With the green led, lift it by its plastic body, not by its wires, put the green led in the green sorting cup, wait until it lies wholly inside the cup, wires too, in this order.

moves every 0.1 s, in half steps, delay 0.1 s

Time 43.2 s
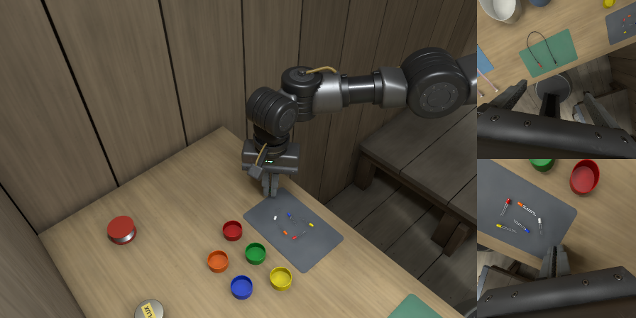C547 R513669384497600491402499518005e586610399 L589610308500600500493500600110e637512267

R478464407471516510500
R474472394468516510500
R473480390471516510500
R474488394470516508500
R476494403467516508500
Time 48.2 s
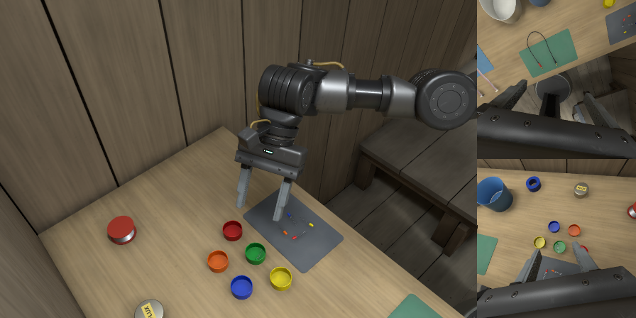C547 R507645355477583449409500542060e587612390 L589609308500600500493500600110e637513267

hold
hold
hold
hold
hold
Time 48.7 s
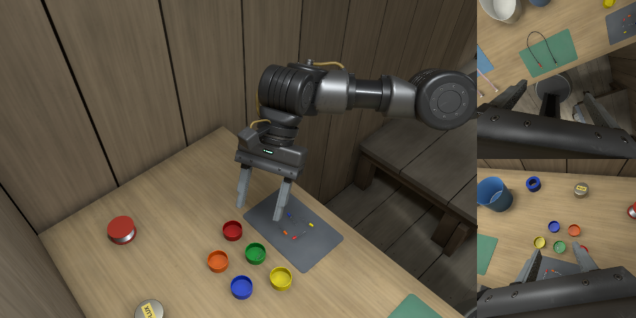C547 R507645355477583449409500542060e587612390 L589610308500600500493500600110e637513267

hold
hold
hold
hold
hold
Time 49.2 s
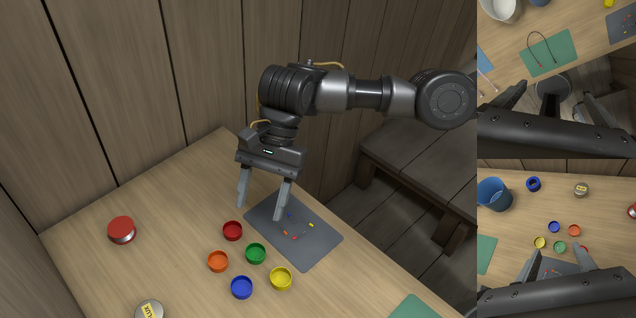C547 R507645355477583449409500542060e587612390 L589610308500600500493500600110e637513267

done
